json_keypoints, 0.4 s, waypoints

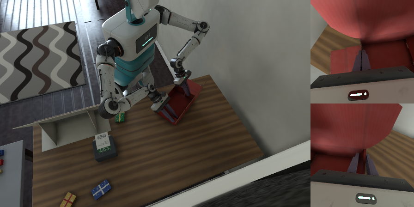R 494 -179 63, 79 2 -61, -3 -100 -6, 27. L 473 53 56, 55 -1 -84, -3 -100 -1, 2. Base. Camera 652 -671 1042, -28 44 -85, 81 58 3
{"right": {"points": [399.1, -181.3, 136.4, 494.3, -155.9, 64.0, 493.1, -202.6, 61.2]}, "left": {"points": [407.5, 54.0, 155.9, 473.0, 42.3, 55.5, 473.6, 64.2, 55.7]}, "base": [0.0, 0.0, 0.000]}

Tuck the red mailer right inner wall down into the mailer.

{"right": {"points": [398.9, -186.7, 111.1, 492.7, -165.4, 35.7, 491.6, -211.2, 35.4]}, "left": {"points": [406.2, 53.6, 148.0, 470.6, 44.4, 46.7, 471.2, 64.4, 47.3]}, "base": [0.0, 0.2, 0.001]}
